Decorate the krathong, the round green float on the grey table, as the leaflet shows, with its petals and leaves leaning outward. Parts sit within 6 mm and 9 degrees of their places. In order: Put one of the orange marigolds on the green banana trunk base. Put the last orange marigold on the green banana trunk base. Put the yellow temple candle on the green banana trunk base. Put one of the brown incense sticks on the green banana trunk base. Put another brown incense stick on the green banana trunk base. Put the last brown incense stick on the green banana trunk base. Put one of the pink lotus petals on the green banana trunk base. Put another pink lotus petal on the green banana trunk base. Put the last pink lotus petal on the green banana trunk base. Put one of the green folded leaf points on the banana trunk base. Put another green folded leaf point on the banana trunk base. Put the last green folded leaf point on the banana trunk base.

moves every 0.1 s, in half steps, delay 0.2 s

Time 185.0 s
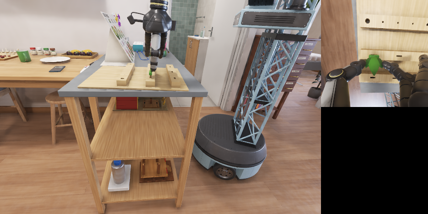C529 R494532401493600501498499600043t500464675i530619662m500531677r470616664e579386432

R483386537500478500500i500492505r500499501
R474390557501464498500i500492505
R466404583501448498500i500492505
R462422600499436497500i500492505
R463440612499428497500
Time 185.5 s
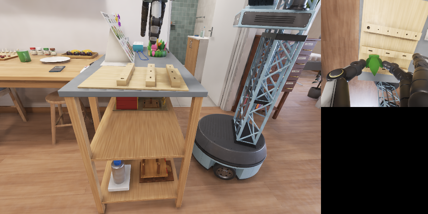C529 R492507407493600499483499599043t500465675i530607670m500531677r470607671e583371443

R461454619500426500500
R466470622500426500500
R469478621499428497500
R471486622499430497500
R474492622499430497500
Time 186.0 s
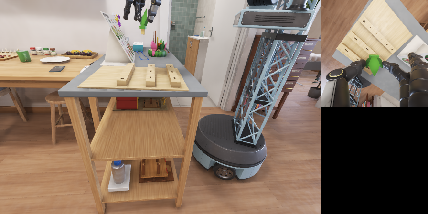C529 R483493435494600495429499570043t500465675i530599675m500531677r470608670e577359469

R476498621500430500500
R480502624500430500500
R482508628500430500500
R483512629501428498500e476504578
R488516629501426498500e476508578
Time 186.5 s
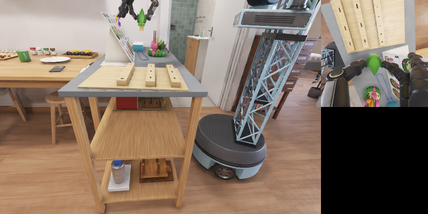C529 R477491467499600493401500514043t500465675i530599675m500531677r470608670e570356492

R489518628500426500500e480510580
R492520630498426499500e483512583
R495522629500426500500
R498528629500426500500
R502532626500426500500
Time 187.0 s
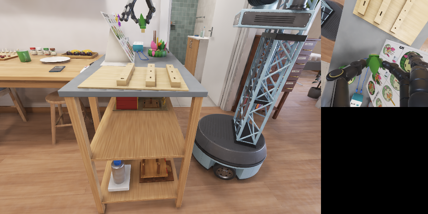C529 R475495496503600494410500457043t500465675i530599675m500531677r470608670e565358513

R506534627500426500500
R507536625502426501500
R511540623502428501500
R512544622502430501500
R517548615500442500500
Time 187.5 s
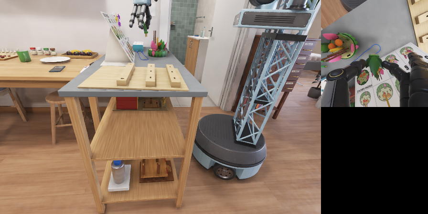C529 R476502529506600497456500410043t500465675i530599675m500531677r470608670e562363534

R518550606500458500500
R516550583502474501500
R513546559502486501500
R509540533
R504534515
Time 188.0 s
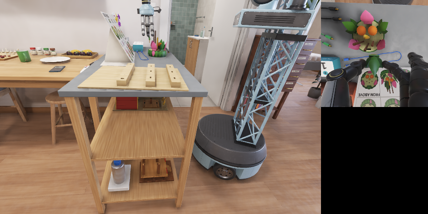C529 R480514558507600500506500400043t500465675i530599675m500531677r470608670e561370553

R501524503
R500514500
R500506500
hold
R500502500500498500500
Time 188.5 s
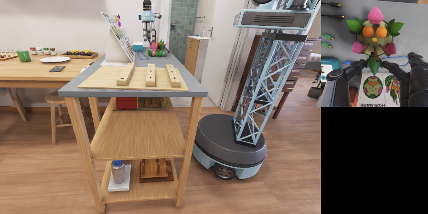C529 R482523564507600501510500400043t500465675i530599675m500531677r470608670e559374556

hold
hold
R500500500
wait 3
R502504501496502499500
R502510504494504498500
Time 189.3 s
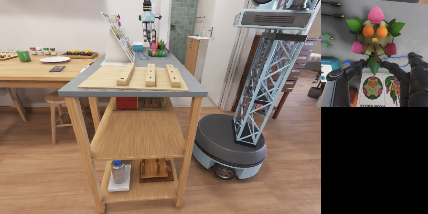C529 R482524565507600501510500401043t500465675i530599675m500531677r470608670e559375556

R501514506
R500514500498502499500
R501514498
R500514500
R502516501
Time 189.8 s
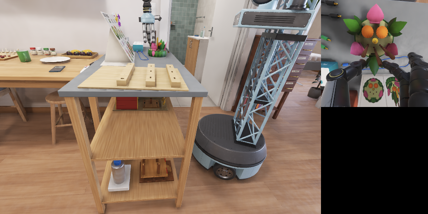C529 R482527565508600498508497400043t500465675i530599675m500531677r470608670e558377558

R500518500
R501518498
R500516500
R500512500
R500506500
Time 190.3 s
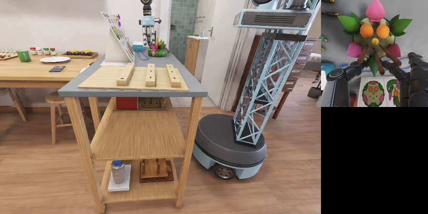C529 R482531565508600498508497400043t500465675i530599675m500531677r470608670e556380559

R500502500
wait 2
Rt500506499m500492498
Rt500501500m500499500
Rt500499500m500501500
Rt500499500
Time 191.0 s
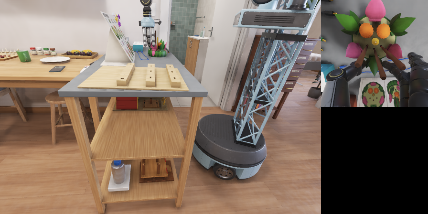C529 R482532565508600498508498400043t500465675i530599675m500531678r470608670e556381559

Rt500499500m500500499
Rt500499500m500501500
Rt500497500m500503500
Rt500496500
Rt500497500i500503498r500502499
Rt500499500i500514492m500502500r500509493
